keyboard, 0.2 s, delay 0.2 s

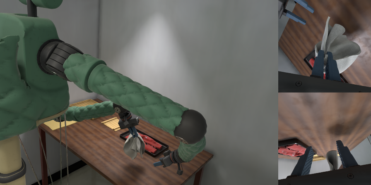R 195 866 1166, -55 67 50, -65 3 -76, 50. L 44 737 1234, 46 89 4, -88 45 17, 6. Base. Camera 957, 3 35 94, 100 -9 0

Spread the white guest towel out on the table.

R> a7 r2 w1 j1 x3 L> x1
